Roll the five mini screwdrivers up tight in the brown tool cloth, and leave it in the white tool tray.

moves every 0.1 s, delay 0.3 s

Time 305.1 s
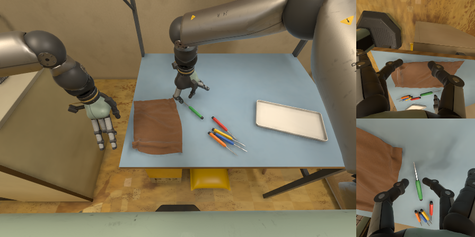C555 R509631369504600503582495556036t500472647i523603629m500527649r477602630e555526319 L441628333517598500499500600054t500536645i523399631m500464647r477398629e373538289

Rt500484496
Rt500490497
Rt500494498
R502500499500499500500t500501499m500497500
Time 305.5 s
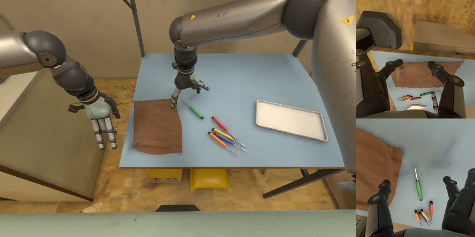C555 R509631369504600503582495556123t500430647i523603629m500571647r477602630e555526319 L441628333517598500499500600054t500536645i523399631m500464647r477398629e373538289

R502502499500498500500t500507500m500493500
R502503499500498500500t500510500m500490500
R502502499500498500500t500510499m500489500
R502502499500498500500t500509499m500489500
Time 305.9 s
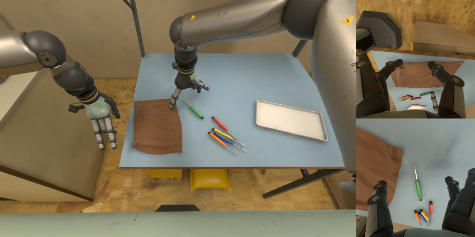C555 R509632369504600503582495557126t500426646i523603629m500572647r477602630e555526319 L441628333517598500499500600054t500536645i523399631m500464647r477398629e373538289

R502503499500498500500t500508499m500489499
R503503499500497500500t500507500m500489500
R503502499500497500500t500506500m500489500
R502502499500498500500t500507500m500489498
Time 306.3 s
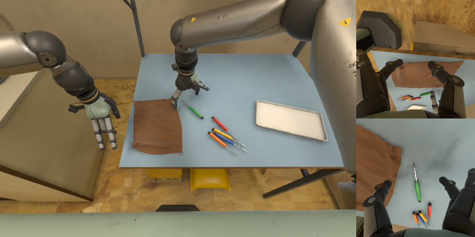C555 R509633369504600503580495560103t500437645i523603629m500558647r477602630e555526319 L441628333517598500499500600054t500536645i523399631m500464647r477398629e373538289

R502503498500498500500t500508500m500488493
R502503498501498500500t500509500m500488489
R502502499t500509500m500489486
R501501499500499500500t500509497m500490490
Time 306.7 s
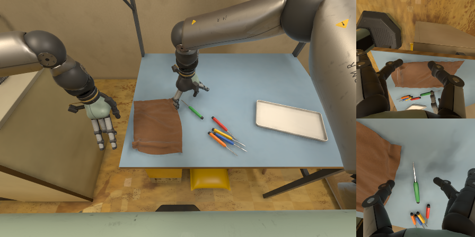C555 R510635369504600503578495563083t500444645i523603629m500545646r477602630e555527320 L441628333517598500499500600054t500536645i523399631m500464647r477398629e373538289

R501501499t500509493m500490494
Rt500509490m500490498
R502500499t500509488m500490500
R502500499t500509489m500489500
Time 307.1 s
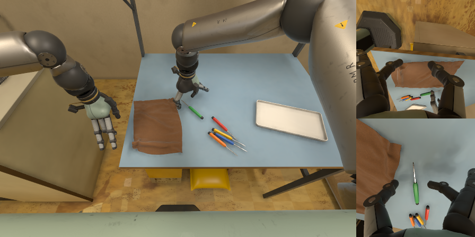C555 R510636369504600503576494564059t500454644i523603629m500530632r477602630e555527320 L441628333517598500499500600054t500536645i523399631m500464647r477398629e373538289

R501501499t500510492m500495500
R501501499t500508496m500495500
Rt500507499
R501500499t500506501
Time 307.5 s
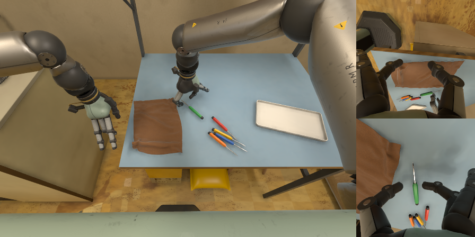C555 R510636369504600503576494564035t500466631i523603629m500519631r477602630e555528320 L441628333517598500499500600054t500536645i523399631m500464647r477398629e373538289

R501501499t500507501
hold
R501501499t500505500
Rt500505500
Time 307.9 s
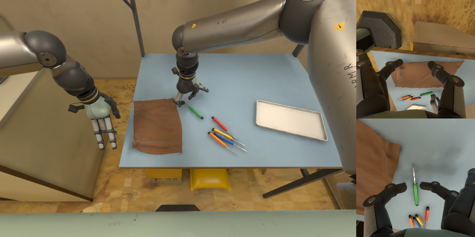C555 R510637369504600503576494564024t500474629i523603629m500516631r477602630e555528320 L441628333517598500499500600054t500536645i523399631m500464647r477398629e373538289

hold
Rt500500499m500498499
Rt500502498i500498502m500495498r500499501
Rt500501500i500500501m500499500r500501499
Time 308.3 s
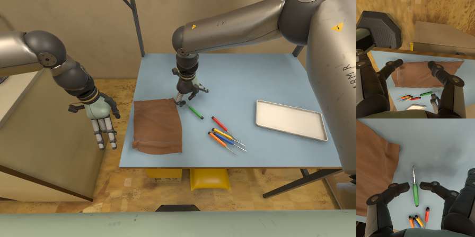C555 R510637369505600503576494564018t500480630i523603629m500516631r477602630e555528320 L441628333517598500499500600054t500536645i523399631m500464647r477398629e373538289

Rt500501500m500499500
Rt500502500m500502501r500501499
Rt500502500
Ri500502498
Rm500501500
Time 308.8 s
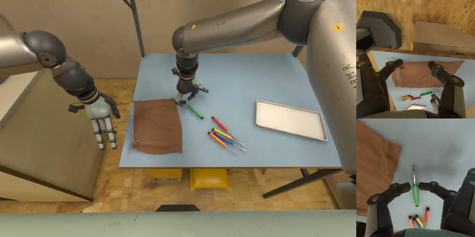C555 R510637369505600503576494564014t500481629i523603629m500513630r477602630e555528320 L441628333517598500499500600054t500536645i523399631m500464647r477398629e373538289

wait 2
R501500498
R501503498500500501500
R501505499
R501505499
R501504499
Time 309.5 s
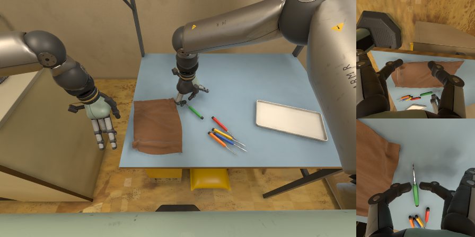C555 R510638369504600503576495564014t500483629i523601631m500515631r477603629e555528320 L441628333517598500499500600054t500536645i523399631m500464647r477398629e373538289

R501504499
R501504499
R501504499
R501504499
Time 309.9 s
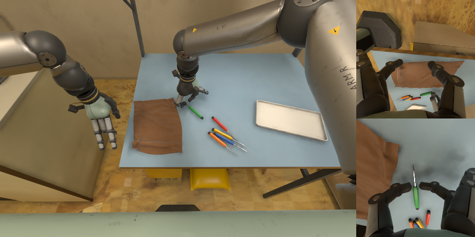C555 R511640369504600503576495564014t500483629i523601631m500515631r477603629e555530320 L441628333517598500499500600054t500536645i523399631m500464647r477398629e373538289

R501504498
R501504498
R501504499
R501503499
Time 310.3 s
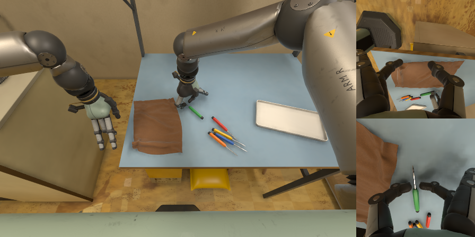C555 R510642369504600503576495564014t500483629i523601631m500515631r477603629e555531321 L441628333517598500499500600054t500536645i523399631m500464647r477398629e373538289

R501501499
R501500499
hold
hold
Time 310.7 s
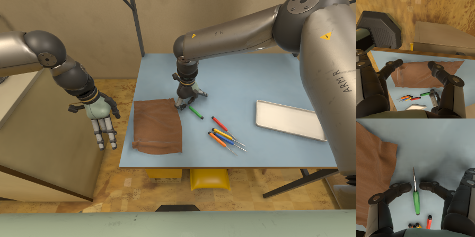C555 R510644369504600503576495564014t500483629i523601631m500515631r477603629e555533321 L441628333517598500499500600054t500536645i523399631m500464647r477398629e373538289

Rt500502500i500502498m500498500
Rt500505500m500495500
hold
Rt500504500m500495500
Rt500504500m500495500
Rt500504500m500495500
Rt500504500m500495500
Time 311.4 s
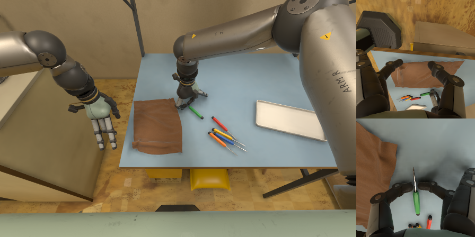C555 R510644369504600503576495564006t500487629i523600631m500511631r477603629e555533321 L441628333517598500499500600054t500536645i523399631m500464647r477398629e373538289

Rt500502500m500499500
Rt500500499i500501499m500497498r500499501
Rt500501498i500498502m500495496r500495505
Ri500495504r500494505
